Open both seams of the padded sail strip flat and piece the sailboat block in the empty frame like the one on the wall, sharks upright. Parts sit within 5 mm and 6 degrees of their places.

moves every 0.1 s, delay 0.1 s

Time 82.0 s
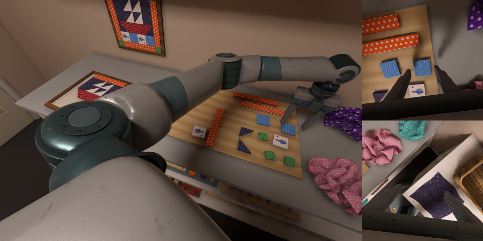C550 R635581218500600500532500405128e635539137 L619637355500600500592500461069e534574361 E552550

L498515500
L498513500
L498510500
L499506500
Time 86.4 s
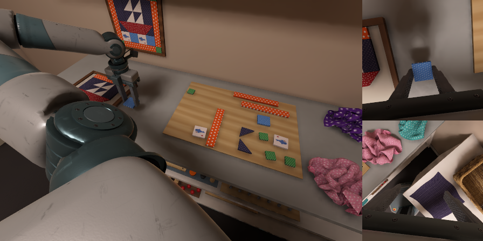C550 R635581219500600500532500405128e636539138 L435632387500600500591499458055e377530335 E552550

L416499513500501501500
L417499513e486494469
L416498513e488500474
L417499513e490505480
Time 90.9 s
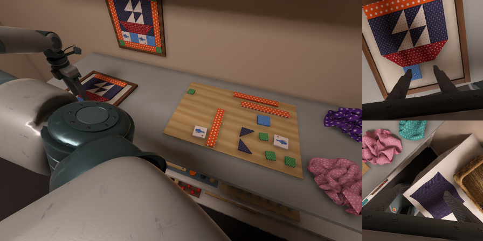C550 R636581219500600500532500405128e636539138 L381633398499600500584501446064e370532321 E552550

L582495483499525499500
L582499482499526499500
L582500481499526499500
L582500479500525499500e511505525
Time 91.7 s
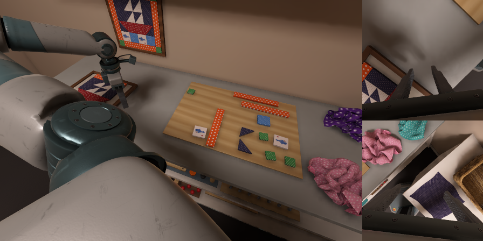C550 R635581219500600500532500405128e636539138 L441632384499600500534501406053e378533337 E552550

L580500474499525499500e530524548
L579499473500525499500e535528550
L579499472500526499500
L578499471500525499500
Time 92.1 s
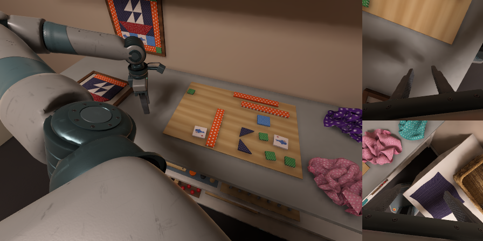C550 R635581219500600500532500405128e636539138 L465632376499600500508500400053e386539349 E552550

L578500470500525499500
L577500469499525500500
L576500469500525500500
L574499468500525500500
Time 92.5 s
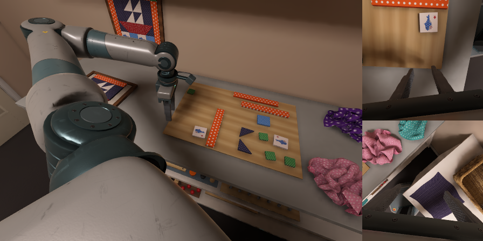C550 R635581219500600500532500405128e636539138 L492632366499600500478500402053e405552368 E552550

L572499468500525499500
L571499467499525499500e585529530
L571499467499525499500e590526523
L570499465500526500500e593522517
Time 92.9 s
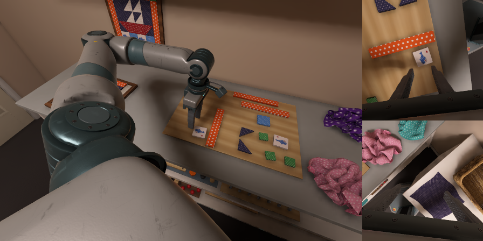C550 R635581219500600500532500405128e635539137 L517632355499600500450499414053e433565381 E552550

L570499464500526500500
L570499463500526499500
L569500463500525499500
L562501465500525499500
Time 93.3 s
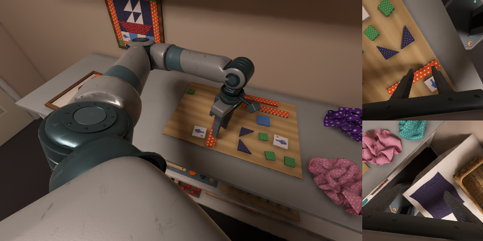C550 R635581219500600500532500405128e635539137 L545632341499600500423499436053e473574385 E552550

L553502469500524499500
L538504478500520499500
L524507485500514499500
L512507493500508499500
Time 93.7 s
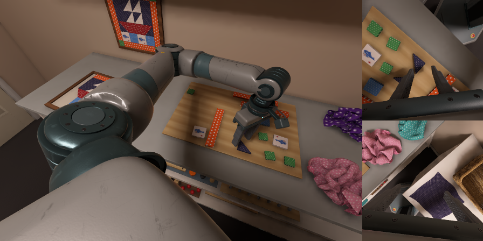C550 R635581219500600500532500405128e635539137 L560634332499600500410499457053e492576382 E552550

L504506497
L500504499
hold
L499501500
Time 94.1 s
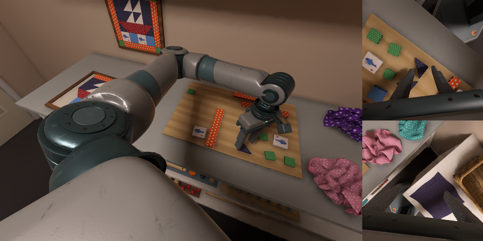C550 R635581219500600500532500405128e635539137 L562636331500600500408500460053e494578381 E552550

hold
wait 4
L498499501
hold
hold
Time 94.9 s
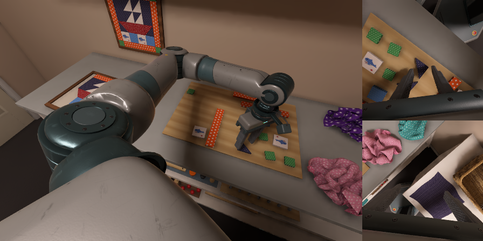C550 R635581219500600500532500405128e635539137 L562636332500600500408500460053e493578381 E552550

L498500500
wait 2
L499499500
L499502500
L499509500500501500500
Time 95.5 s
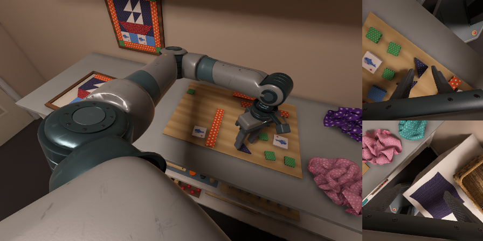C550 R635581219500600500532500405128e635539137 L561636332500600500408500460053e493578381 E552550

L499514500
L499515499
L499513499
L499509500
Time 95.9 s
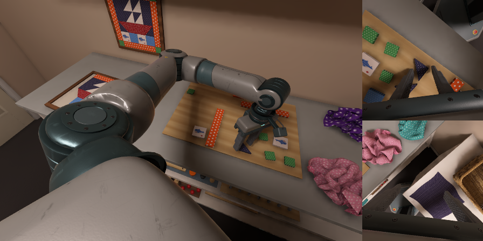C550 R635581219500600500532500405128e635539137 L561640332499600500408499461053e493580381 E552550

L499505500
L499502500
L499501500
hold
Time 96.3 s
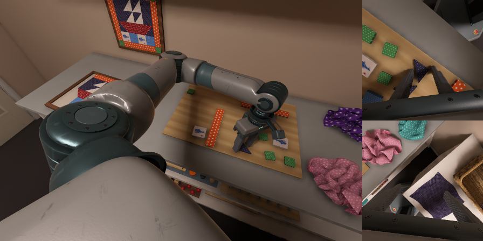C550 R635581219500600500532500405128e635539137 L561643332500600500408500461053e492581380 E552550

L499500500500500500480
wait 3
L499500500500500500492
hold
hold
L498491500
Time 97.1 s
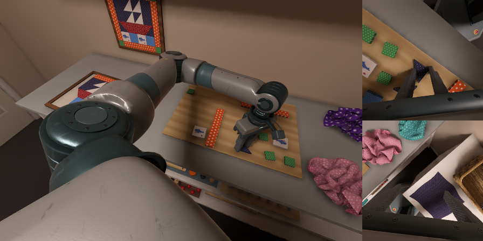C550 R635581219500600500532500405128e635539137 L561643332500600500408500461038e492582380 E552550

L494482502
L482475510500497500500
L466474519500493500500
L448479528500488500500
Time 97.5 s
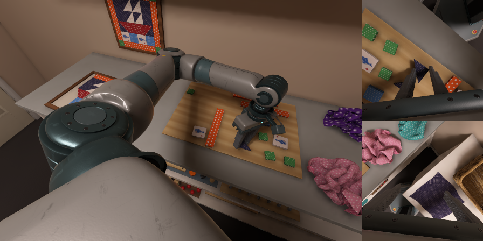C550 R635581219500600500532500405128e635539137 L556636335500600500409500458038e487578383 E552550

L436484535500484500500
L430491537500482500500e414482507
L429496536500481500500e410480501
L430499534500481501500e411479495
